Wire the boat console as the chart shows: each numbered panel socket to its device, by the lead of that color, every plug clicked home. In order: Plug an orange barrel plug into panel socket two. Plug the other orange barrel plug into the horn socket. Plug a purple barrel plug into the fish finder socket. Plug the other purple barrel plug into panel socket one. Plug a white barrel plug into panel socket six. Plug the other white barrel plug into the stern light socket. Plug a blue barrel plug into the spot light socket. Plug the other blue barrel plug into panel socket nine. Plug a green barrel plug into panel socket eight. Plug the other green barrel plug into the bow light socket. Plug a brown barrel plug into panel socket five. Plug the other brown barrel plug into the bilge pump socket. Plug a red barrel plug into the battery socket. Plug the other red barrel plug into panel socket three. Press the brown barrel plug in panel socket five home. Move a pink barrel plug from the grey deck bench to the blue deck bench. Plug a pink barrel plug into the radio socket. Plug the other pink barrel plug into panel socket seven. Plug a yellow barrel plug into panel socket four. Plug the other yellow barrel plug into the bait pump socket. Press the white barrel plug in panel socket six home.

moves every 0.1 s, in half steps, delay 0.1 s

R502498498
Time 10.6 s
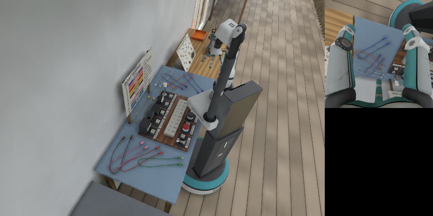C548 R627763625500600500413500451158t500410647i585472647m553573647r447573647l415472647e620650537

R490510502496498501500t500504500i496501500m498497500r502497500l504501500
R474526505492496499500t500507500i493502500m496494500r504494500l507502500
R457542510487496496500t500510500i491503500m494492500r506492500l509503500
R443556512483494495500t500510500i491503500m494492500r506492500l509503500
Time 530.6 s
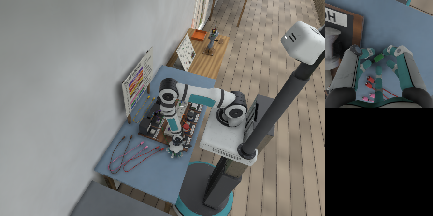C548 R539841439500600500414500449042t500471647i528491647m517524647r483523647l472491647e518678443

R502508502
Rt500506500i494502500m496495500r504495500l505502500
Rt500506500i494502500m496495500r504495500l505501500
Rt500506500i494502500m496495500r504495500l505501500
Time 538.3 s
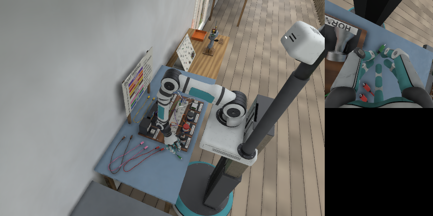C548 R540830441543583465421516441027t500479647i520493647m512517647r487517646l479493647e522675459

R497524507489524486500
R500518502493514493500
hold
hold
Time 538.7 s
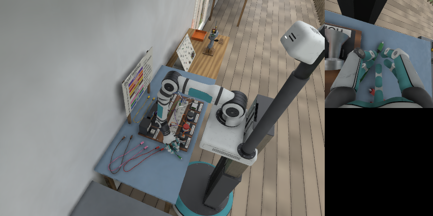C548 R539834442544576453414520452027t500479647i520493647m512517647r487517646l479493647e524685466

hold
R516502487500494500500t500498500i502500500m501502500r499502500l498500500
R530508474500490500500
R535516467500492500500
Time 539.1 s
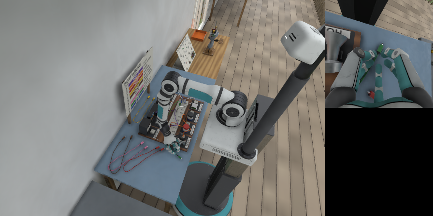C548 R541835440545576454416520450028t500478647i521493647m513518647r487518646l478493647e524685465

R533522470
R523520482
R511518494t500502500i498500500m499498500r501499500l502500500
R506514499t500505500i495501500m497496500r503496500l506501500
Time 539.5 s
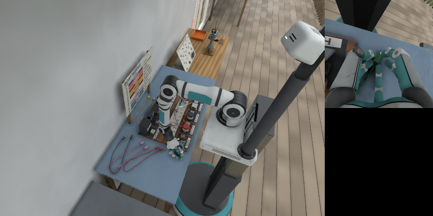C548 R547839435546576455417520448031t500477647i522493647m513519647r486519646l478493647e522689462

R502508500t500508500i492503500m495493500r505493500l509502500
R502504500t500510500i495502500m494491500r505492501l507503500
Rt500505500i494502500m497495500r502497501
R502502502i498500499m499498499r500499499l501502499
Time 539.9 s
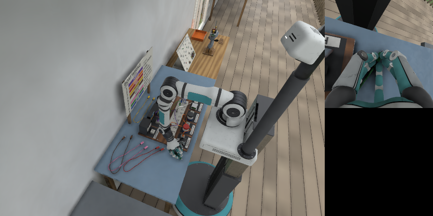C548 R547841434546576455417520448013t500486647i515495647m508512647r492513647l486494647e522691461

Rt500502498i494502497m497497497r502495497l505503497
R500500502t500504497i493502495m496494495r503493495l507504495
Rm496495496l507504496
R500498502t500504498i494502497m496495497r503493496l507505496
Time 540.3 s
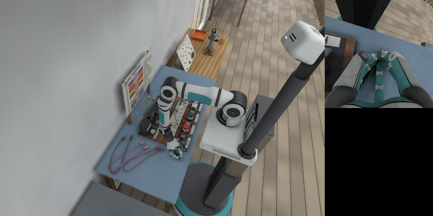C548 R546841435546576455417520448008t500488645i510496644m506509645r494512645l488494646e522692461

hold
Rr502493497
R502498502
Rl507504496
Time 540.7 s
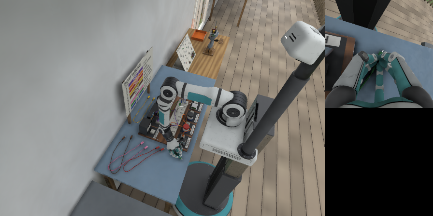C548 R546841435546576455417520448006t500489645i510496645m505508644r495512645l489494646e522692462

hold
hold
hold
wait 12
R502496502
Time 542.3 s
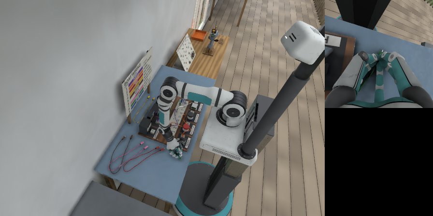C548 R546841435546576455417520448006t500489645i510496645m505508645r495511645l489494646e522692462

R502492502
R502488502
R502484502502504500500
R507480507514524501500
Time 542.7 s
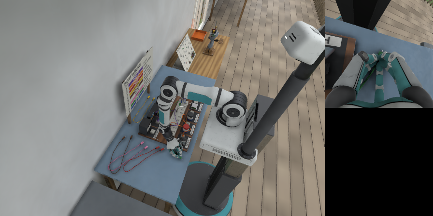C548 R546840435546576455417520448006t500489645i510496645m506508645r495512645l489494646e522690462

R510478512527546501500
R513478514535554502500
R508480511541550501500
R503482506549540501500
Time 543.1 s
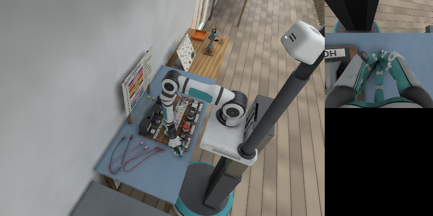C548 R548835437531586460405526484007t500489645i510496645m506508645r494512646l489494646e524678464

R496482503555532502500
R493484497560524505500
R493488495562514507500
R497492492563508509500
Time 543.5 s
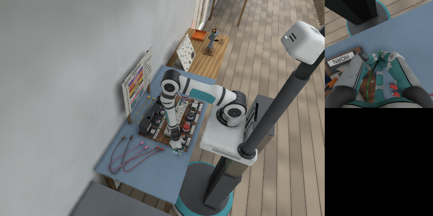C548 R546833439523597488404524514006t500489645i510496645m505508644r495512646l489494646e521671448

R494496491561504513500
R496502489560500515500
R496506487560500517500
R501512486561500521500
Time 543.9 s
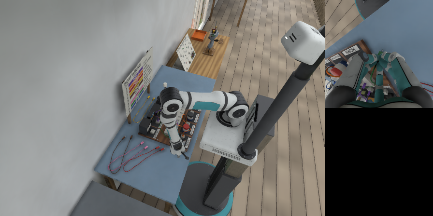C548 R544832438514593533403506525006t500489645i510496645m505508644r495512645l489494646e520673415

R505516483560500526500
R506512489542500521500
hold
R500500502r502494497
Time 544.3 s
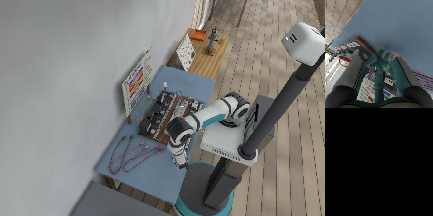C548 R544834436500573568405479523005t500489645i510496645m505508644r495510645l490495645e530688385

hold
hold
Rt500499502i501500502m501502502r498501501l497500502
R502500500t500499501i501500501m501501501r500498500l500501500
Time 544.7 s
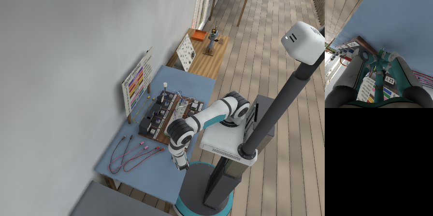C548 R544834436500573568405479523006t500489645i510496645m506508645r494511646l490496645e530688385

R502500500t500499501i502500501m502502502r499500501l498500501
R502500500t500501500i499501500m500499500r501499500l501500500
Rt500505498i494502497m497495497r503495497l506502497
Rt500501500i498501500m499499500r501498500l502501500
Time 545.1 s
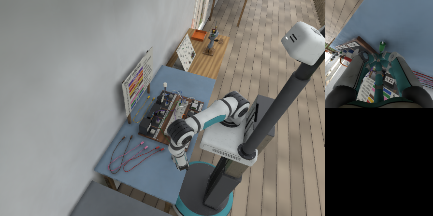C548 R544834436500573568405479523009t500487647i512496647m507510647r492511647l487496647e530688385

Rt500502498i497501498m498497498r502497498l503501498
Rt500500501i499500500m500500501r501499500l501500500
R502496502498498502500t500497500i502499500m502502500r499502500l498499500
R502488502493494505500t500494500i505498500m504505500r497505500l495498500
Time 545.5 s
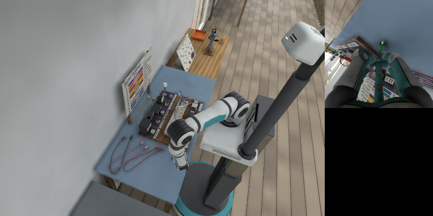C548 R544834436500573568405479523008t500488647i512496647m507509647r493510647l488496647e530688384

R503480504485490509500t500491500i508497500m505507500r495507500l492498500
R503482504479492510500t500490500i510497500m506509500r494509500l490497500
R505486503474500511500t500489500i511497500m507510500r493509500l489497500
R503488504469508510500t500492500i509497500m506508500r495507500l491497500
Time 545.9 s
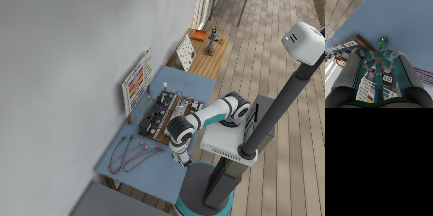C548 R544831435492581558405476520027t500478647i520493646m512517646r487518646l480493646e528681389

R503490504467512508500
R505490503467518506500
R505490503466522504500r499501500
R503490504466526504500
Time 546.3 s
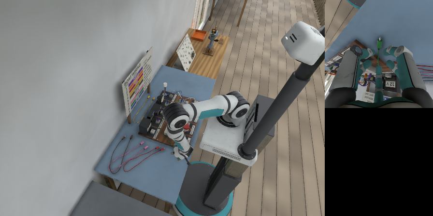C548 R544829435493592538410478537041t500471647i527491647m517523646r483523646l473491646e522673406

R505492503466528502500
R509492502467526500500
R509492502469526499500
R509494502469524498500
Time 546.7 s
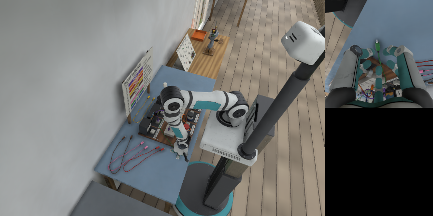C548 R545828435497598518419487557042t500471647i528491647m517524646r483523646l472491646e520669421

R509494502473520497500
R507496503486512499500
hold
hold
